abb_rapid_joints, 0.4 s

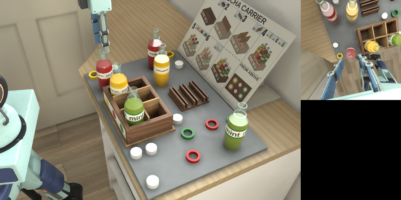R joints -55 10 -8 112 2 58 28, 304 301 208, 0 0 -100, 32 -95 0, 55. Torso joints 399. Base. Camera 355 -557 738, 9 73 -68, 99 -12 0
MoveAbsJ [-55.1,9.6,-8.2,112.4,1.7,58.3,27.6], vmax, fine, tool0;
g_MoveTo 55.4;
Set_torso [399.3];
Set_base [0.0,0.0,0.0];

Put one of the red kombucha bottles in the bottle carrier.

MoveAbsJ [-54.7,12.2,-7.8,115.1,2.1,53.1,27.2], vmax, fine, tool0;
